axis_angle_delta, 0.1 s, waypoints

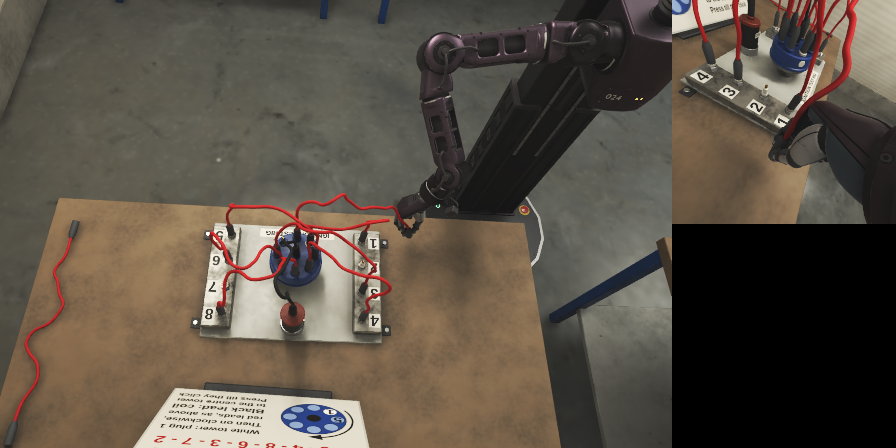R 376 -481 930, 29 17 -94, 0 -98 -18, 10, tips 10 29 105, 18 52 108, 3 51 109, -8 33 55, -18 33 50. Base. Camera 928 -756 2069, -44 7 -90, -1 100 8

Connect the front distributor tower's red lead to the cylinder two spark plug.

position: 2.0 0.7 -3.9; rotation: -0.16 0.08 -0.98 13.2; gripper: 0.0; thumb: 0.2 2.4 -1.0; index: -0.1 -1.1 -0.3; middle: 0.1 -1.3 -0.6; ring: 0.0 0.0 -0.1; little: 0.0 0.0 -0.1
base: 0.0 0.1 0.0
